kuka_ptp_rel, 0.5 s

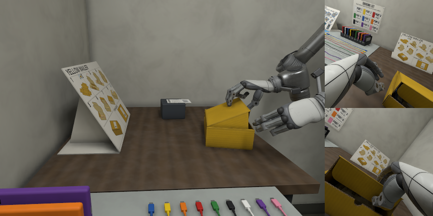R joints 30 25 -74 97 -36 -78 95, 599 -37 108, 53 -3 -85, 84 -6 53, 42, tips 14 21 134, 25 79 135, 7 79 135, -11 44 66. L joints 6 36 -51 109 -31 -54 140, 568 160 105, 55 -56 -62, -71 -70 0, 15, tips 16 -35 134, 26 -66 136, 7 -66 136, -11 -43 71. Torso joints 857. Base. Camera 799 795 315, 10 -96 -26, -99 -10 1

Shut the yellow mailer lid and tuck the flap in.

R: PTP_REL {A1 0.65, A2 0.22, A3 2.61, A4 6.59, A5 15.68, A6 -4.21, A7 -7.72}
R: GRIP(44.7)
R: SET_thumb({thumb_x 1.0, thumb_y -6.6, thumb_z 0.6})
R: SET_index({index_x -0.1, index_y 3.3, index_z 0.6})
R: SET_middle({middle_x 0.2, middle_y 3.8, middle_z 0.5})
L: PTP_REL {A1 -0.09, A2 0.01, A3 0.01, A4 0.04, A5 -0.12, A6 0.04, A7 0.05}
L: GRIP(15.1)
